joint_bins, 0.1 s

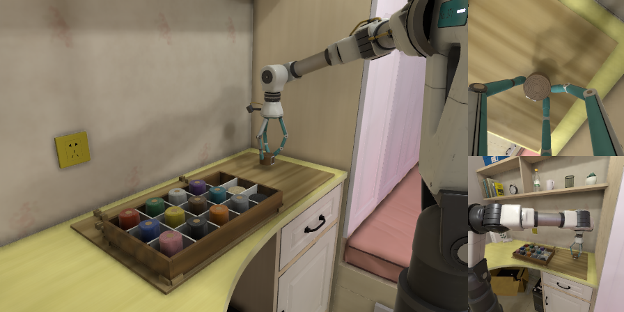R joints 59 84 -80 59 -81 68 -93, 406 -708 65, 0 0 -100, -40 -92 0, 43, tips 0 -52 199, 13 9 199, -13 8 199. Torso joints 392. Base. Camera 199 515 494, 26 -91 -34, -96 -28 0

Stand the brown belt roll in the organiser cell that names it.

128 129 129 129 128 129 128 41 128 128 128 128 128 128 128 128 128 128 128 128 128
